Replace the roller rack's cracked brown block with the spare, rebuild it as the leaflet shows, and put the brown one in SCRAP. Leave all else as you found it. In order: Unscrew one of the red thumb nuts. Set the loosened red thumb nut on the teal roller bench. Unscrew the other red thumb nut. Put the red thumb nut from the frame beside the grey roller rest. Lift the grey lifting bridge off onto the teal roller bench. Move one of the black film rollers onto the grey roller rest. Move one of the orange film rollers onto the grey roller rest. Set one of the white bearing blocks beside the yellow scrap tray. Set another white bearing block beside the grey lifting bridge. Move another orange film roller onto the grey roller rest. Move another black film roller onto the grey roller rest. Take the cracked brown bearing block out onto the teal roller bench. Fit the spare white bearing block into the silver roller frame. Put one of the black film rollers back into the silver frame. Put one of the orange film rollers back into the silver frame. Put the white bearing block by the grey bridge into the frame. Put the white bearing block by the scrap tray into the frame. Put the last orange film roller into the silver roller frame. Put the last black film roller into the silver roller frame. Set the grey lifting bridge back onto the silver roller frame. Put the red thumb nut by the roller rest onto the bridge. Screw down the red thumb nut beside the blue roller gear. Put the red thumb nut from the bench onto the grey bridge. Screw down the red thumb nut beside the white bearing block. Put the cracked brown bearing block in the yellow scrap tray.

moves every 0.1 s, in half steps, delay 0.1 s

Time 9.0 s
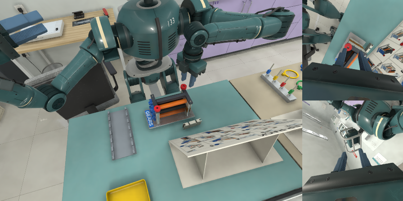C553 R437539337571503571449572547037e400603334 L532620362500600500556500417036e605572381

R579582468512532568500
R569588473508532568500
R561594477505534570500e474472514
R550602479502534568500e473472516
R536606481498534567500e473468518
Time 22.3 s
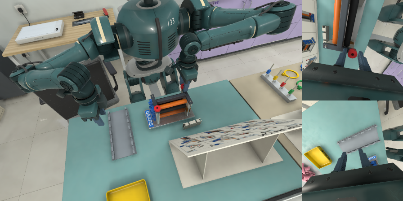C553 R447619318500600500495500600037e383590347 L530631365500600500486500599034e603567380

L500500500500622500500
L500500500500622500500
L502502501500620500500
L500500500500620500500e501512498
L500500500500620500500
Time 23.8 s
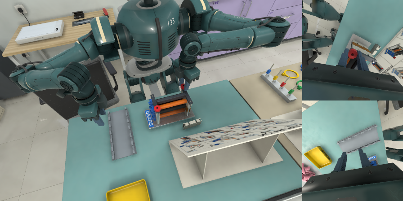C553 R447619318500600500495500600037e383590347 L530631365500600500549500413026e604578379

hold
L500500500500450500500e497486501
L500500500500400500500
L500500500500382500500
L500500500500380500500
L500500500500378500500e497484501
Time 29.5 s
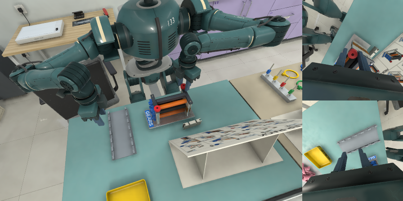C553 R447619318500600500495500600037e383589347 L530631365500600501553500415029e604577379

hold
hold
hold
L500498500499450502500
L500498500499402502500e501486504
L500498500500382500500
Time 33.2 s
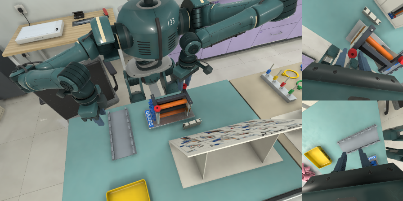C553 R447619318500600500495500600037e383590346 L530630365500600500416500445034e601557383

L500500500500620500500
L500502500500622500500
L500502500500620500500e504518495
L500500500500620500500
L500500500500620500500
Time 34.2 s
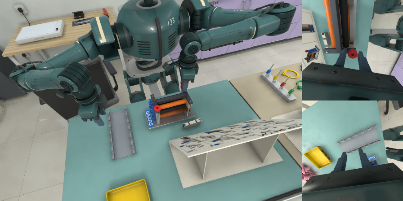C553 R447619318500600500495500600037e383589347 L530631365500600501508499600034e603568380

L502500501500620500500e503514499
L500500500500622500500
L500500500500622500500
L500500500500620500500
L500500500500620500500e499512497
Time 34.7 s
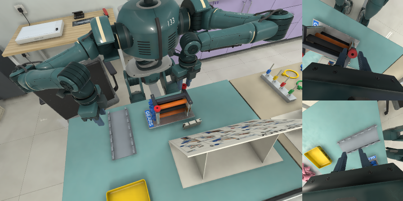C553 R447619318500600500495500600037e383589347 L530630365500600500593500536034e604573379

L500500500500620500500
L500500500500620500500
L500502500500622500500e499512497
L500500500501614498489
L500500500500572500500
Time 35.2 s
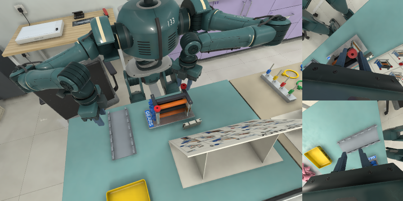C553 R447619318500600500495500600037e383589346 L530631365499600500574501433034e604577379

L500500500500526500500
hold
hold
hold
L500500500500452500500
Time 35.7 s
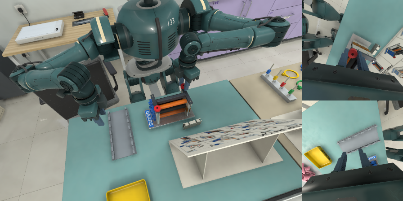C553 R447619318500600500495500600037e383589346 L530630365500600501549501413026e604578378

L500500500500404500500
L500500500500384500500e499484502
L500500500500384500500
L500500500500384500500
L500500500500384500500e499482504
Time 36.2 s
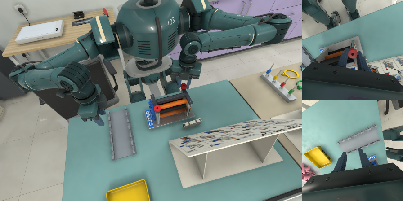C553 R447619318500600500495500600037e383589347 L530630365500600501598500482026e604575379

L500500500500384500500
L500500500500384500500
L500500500500384500500
L500500500500384500500e497480503
L500500500500382500500
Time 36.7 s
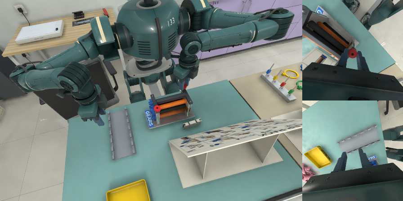C553 R447619318500600500495500600037e383589347 L530630365500600501563500577026e604572380

L500500500500384500500
L500500500500384500500e495482502
L500500500500384500500
L500500500500384500500
L500500500500384500500e494478504
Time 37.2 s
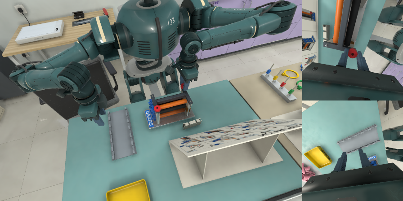C553 R447619318500600500495500600037e383589347 L530630365500600500462500592026e603566381

L498500499500384500500
L498500499500384500500
L500500500500384500500e494478504
L500500500500384500500
L500500500500384500500
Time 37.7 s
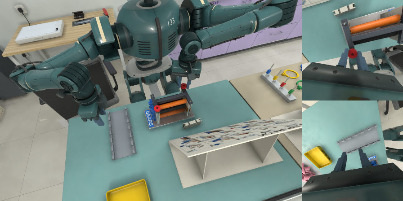C553 R447619318500600500495500600037e383589347 L530630365500600500401500510026e602561382

L500500500500384500500e494476506
L500500500500384500500
L500500500500384500500
L500500500499384502500e490470509
L500500500500392500500
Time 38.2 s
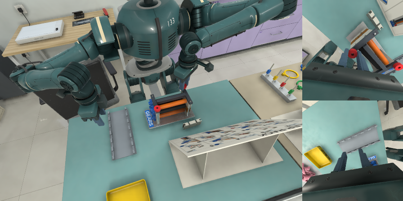C553 R447619318500600500495500600037e383590346 L530630365500600500443500418026e600555383

L500496500500430500500
L500494500
hold
hold
hold
L506474500500502500500
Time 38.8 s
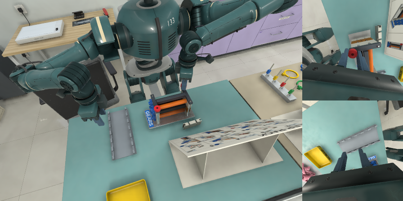C553 R447619318500600500495500600037e383589347 L530630365500600500481500402026e598550385

L520458505500506500500
L550496509500514500500
L580554515500522500500
L590590516500526500500
L584600514500524500500
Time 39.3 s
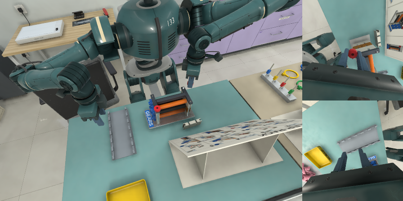C553 R447619318500600500495500600037e383589347 L540630367500600500472500404026e608554393

L566600512501518498500
L545596509499512497500e523550512
L526576505499508497500e511536500
L514554503e506526496
L506528500500502500500e501512496
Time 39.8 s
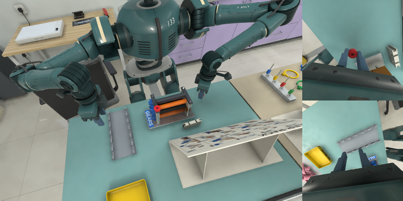C553 R447619318500600500495500600037e383590347 L555655370500600500457500410026e618570399

hold
hold
hold
hold
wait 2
L498518499
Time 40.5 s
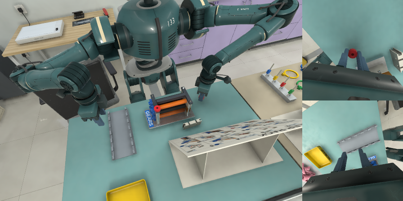C553 R447619318500600500495500600037e383590346 L556658370500600500457500410026e618571398

L498534499
L500534500
L502522501500500500511e504524499
hold
L500502500
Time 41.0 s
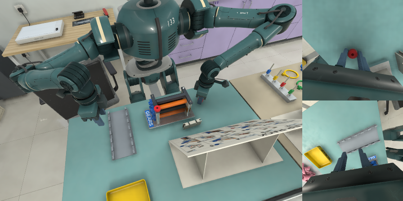C553 R447619318500600500495500600037e383589347 L556665370500600500456500410034e617576396

hold
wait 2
R530504510500490500500 L500474500
R564506522500476500500e538500458 L504448501500508500492
R594508533499464502500e559482440 L516434503500538500500
R613510541500456500500 L529432508500570500500
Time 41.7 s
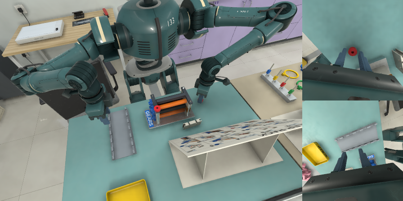C553 R454620320500600500487500599037e387590342 L556659370500600500455500411037e618574399

R622512545500454500500 L538442511500592500500
R622512545500454500500e604462439 L542458513500600500500e519488566
R615510542500456500500e599440452 L542466513500604500500e516494563
R603508538501460498500e600460463 L542466513501606498500e515502560
R583508529501468498500 L542468513501604498500e513508560
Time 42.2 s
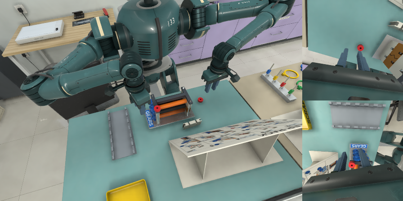C553 R485623331499600500448500585037e413581325 L566645372499600500404499471029e624568416

R561506519501478498500 L543468511501604498500e511512559
R532502511501488498500 L543466511500604500500e508512558
L542466513500604500500
R500500500 L542468513501602498500
L538470511501598498500
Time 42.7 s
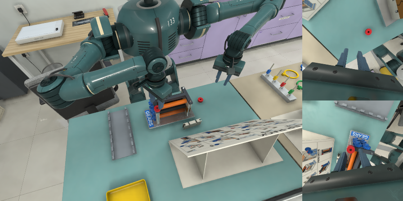C553 R499624336500600500433500574037e427580321 L577636375499600499422500562029e627572432

L533474509503580499500
L523480506503558499500
L512490502500532500500
L504498499500512500500
hold
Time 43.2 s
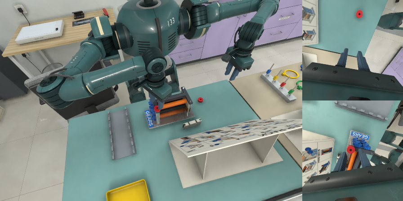C553 R499624336500600500433500575037e427580321 L585630377500600500474500596029e627575440

hold
hold
hold
hold
R500516494498508499500
R502530488499514497500
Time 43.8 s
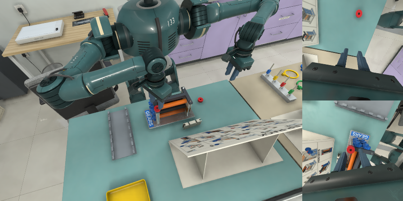C553 R499624336500600500434500575037e427580321 L585630377500600500474500597029e627575440

R501534492501512498500
R501528498500504500486
R500516500
R500506500500500500500
hold
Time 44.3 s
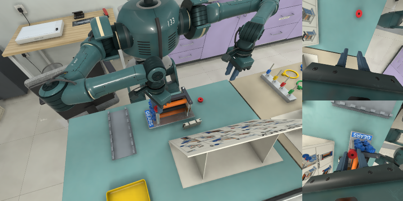C553 R499631334501600500439501579026e426584321 L585630377500600500474500597029e627575440

hold
hold
R500500500500450500500
R500500500500402500500
R500500500500382500500
R500500500500378500500
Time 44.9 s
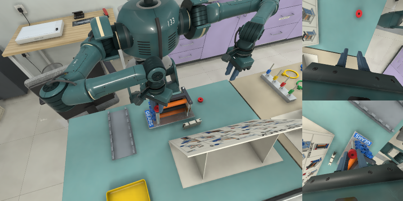C553 R499631334501600500410501544026e426585321 L585630377500600500474500597029e627575440

R500500500500378500500
R500500500500378500500
R500500500500380500500
R500500500500380500500e498500499
R500500500500380500500
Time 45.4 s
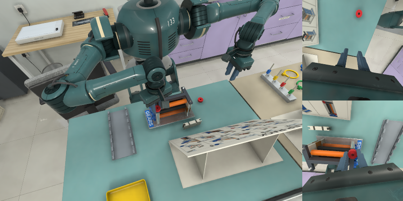C553 R499631334501600500421501439026e426587321 L585630377500600500474500597029e627575440

R500500500500378500500
R500500500500378500500
R500500500500380500500
R500500500500380500500
R500500500500378500500
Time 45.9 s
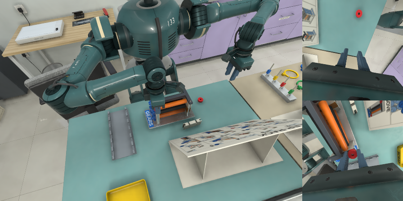C553 R499631335501600501521500402026e426588321 L585630377500600500474500597029e627575440

R500500500500378500500e498498499
R500500500500378500500 Le499494502
R500500500500380500500
R500500500500380500500
R500500500500380500500
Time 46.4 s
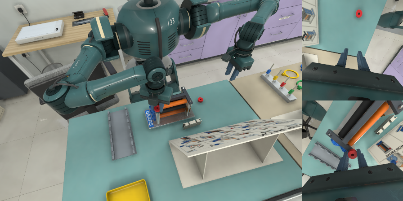C553 R499631335501600501597500476026e427588321 L585630377500600500474500597029e627574440

R500500500500380500500
R500500500500378500500
R500500500500378500500
R500500500500380500500
R500500500500388500508
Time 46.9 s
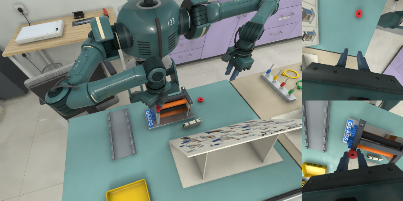C553 R499631335500600500564500577026e427590321 L585630377500600500474500597029e627574440

R500500500500428500500
hold
hold
R500500500500500500500
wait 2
R500500500500550500500e494490500
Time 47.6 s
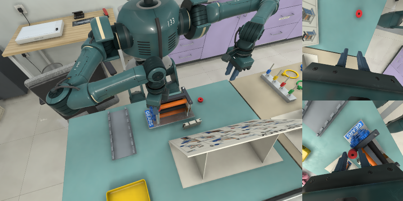C553 R499631335500600500526500596034e427590321 L585630377500600500474500597029e627574440

R500500500500600500500
R500500500500620500500
R500502500500620500500
R500500500500620500500
R500498500500620500500
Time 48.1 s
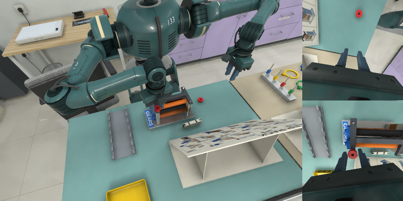C553 R499631335500600500592500538034e427589321 L585630377500600500474500597029e627574440

R500498500500620500500
R500500500500620500500e498492499
R500500500500622500500
R500500500500622500500
R500498500500622500500 L500498500
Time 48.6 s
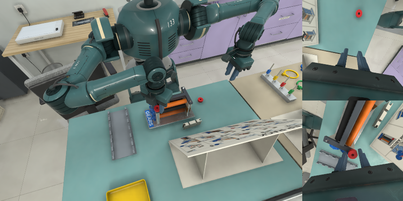C553 R499630335501600501575500434034e427588321 L585630377500600500474500597029e627575440

R500502500500620500500
R500500500500620500500
R500500500500620500500
R500500500500620500500
R500500500500620500500e498490499
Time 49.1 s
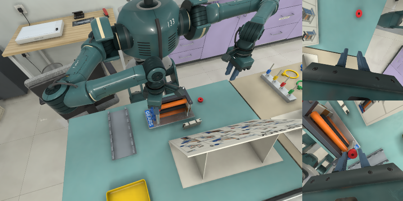C553 R499631335501600501473501404034e426587321 L585630377500600500474500597029e627575440

R500500500500620500500
R500500500500622500500
R500502500500622500500
R500500500500620500500
R500500500500620500500
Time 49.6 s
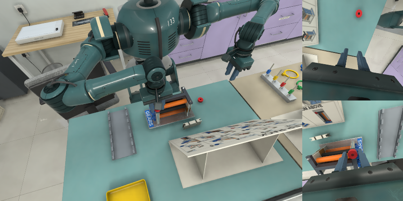C553 R499631334501600500402501482034e426586321 L585630377500600500474500597029e627574440

R498500499500622500500e502490501
R500500500500620500500
R500500500500612500489
R500502500502572501500
hold
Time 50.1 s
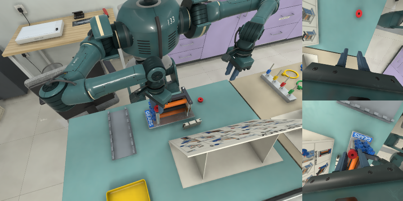C553 R499631334501600500435501576028e426584321 L585630377500600500474500597029e627574440

R500500500500504500500
hold
hold
R500500500500450500500
R500500500500400500500
R500500500500380500500
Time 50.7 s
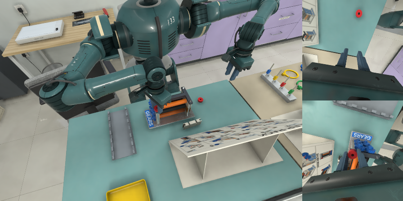C553 R499631334501600500429501570027e426585321 L585630377500600500474500597029e627574440

R500500500500380500500
R500498500500380500500
R500498500500380500500
R500498500500378500500
R500498500500378500500
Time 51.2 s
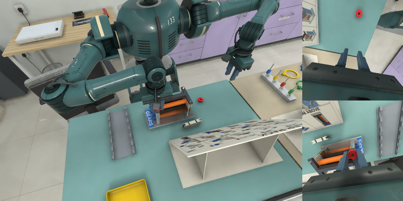C553 R499631334501600500405501468027e426586321 L585630377500600500474500597029e627574440

R500498500500380500500e498494499
R500500500500380500500
R500500500500380500500
R500500500500380500500
R498498499500378500500
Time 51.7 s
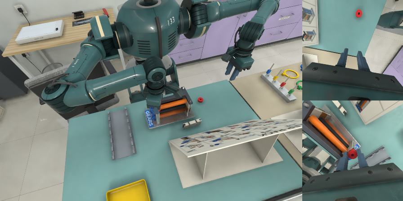C553 R499631335501600501487501401027e426587321 L585630377500600500474500597029e627574440

R498498499500378500500
R498498499500380500500
R500498500500380500500
R500498500500378500500
R500498500500378500500
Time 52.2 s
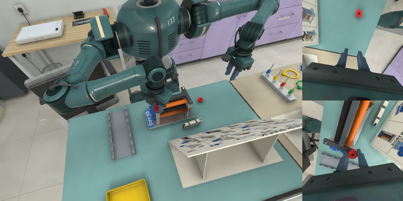C553 R499631335500600501583500445027e427588321 L585630377500600500474500597029e627574440

R500498500500380500500e500496500
R500498500500380500500
R500498500500378500500
R500498500500378500500
R500498500500380500500
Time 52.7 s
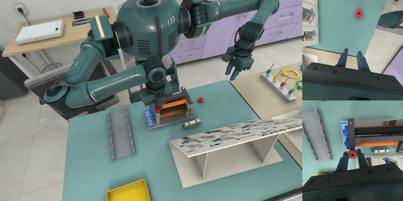C553 R499631335500600500586500551027e427589321 L585630377500600500474500597029e627574440

R500498500500388500510
R500498500500428500507
R500500500500472500500
hold
hold
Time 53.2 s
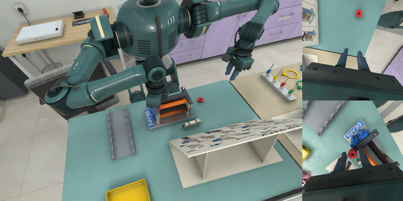C553 R499630335501600500526500596037e427589321 L585630377500600500474500597029e627574440

hold
hold
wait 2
R500500500500550500500
R500500500500600500500
R500500500500620500500e500492500
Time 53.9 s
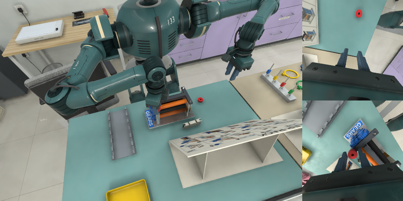C553 R499630335500600500539500592034e427589321 L585630377500600500474500597029e627574440

R500500500500620500500
R500498500501620498500
R500500500501620498500
R500500500500622500500
R500500500500620500500e500492500
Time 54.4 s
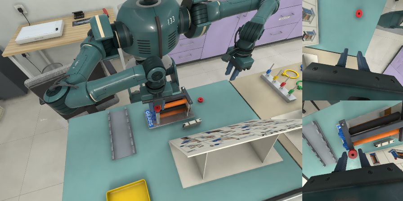C553 R499630335501600500600499506034e426589321 L585630377500600500474500597029e627573440

R500500500500620500500
R500500500500620500500
R500500500500622500500
R500500500501622498500
R500500500501620498500
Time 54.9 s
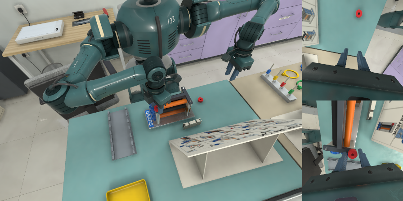C553 R499630334500600500549500413034e427587321 L585630377500600500474500597029e627573440

R500500500500620500500e498490499
R500500500500620500500
R500500500500620500500
R500500500500622500500
R500500500500622500500
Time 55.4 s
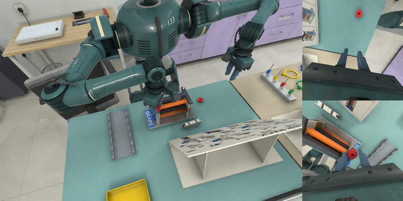C553 R499630335501600500443501418034e426586321 L585630377500600500474500597029e627574440

R500500500500620500500
R500500500500620500500
R500500500500620500500e501492498
R500500500500620500500
R500500500500622500500
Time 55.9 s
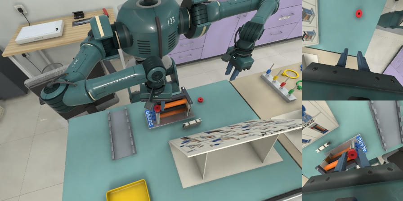C553 R499630335501600500401501515034e426585321 L585630377500600500474500597029e627574440

R500500500500614500489
R500500500500570500500
R500500500500526500500
hold
hold
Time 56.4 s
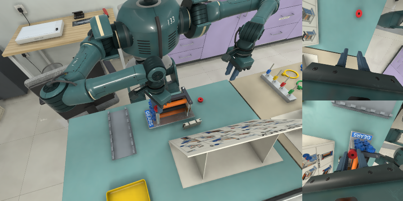C553 R499630334500600500439501579026e426585321 L585630377500600500474500597029e627574440

hold
R500500500500450500500
R500498500500400500500
R500498500500380500500e497496501
R500498500500380500500
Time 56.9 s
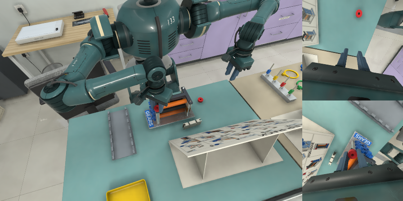C553 R499630334501600500410501544026e426585321 L585630377500600500474500597029e627574440

R500498500500380500500
R500498500500380500500
R500498500500378500500
R500498500500378500500
R500498500500380500500
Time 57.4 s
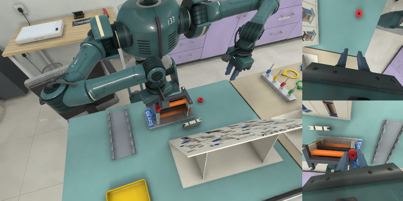C553 R499630334501600500421501438026e426586321 L585630377500600500474500597029e627574440

R500498500500380500500
R500498500500378500500
R500498500500380500500
R500498500500380500500
R500498500500380500500e498496499
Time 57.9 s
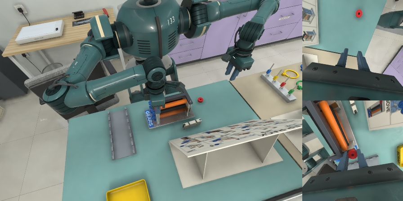C553 R499630335501600501520500402026e426588321 L585630377500600500474500597029e627573440

R500498500500378500500
R500498500500378500500
R500498500500380500500
R500498500500380500500
R500498500500380500500
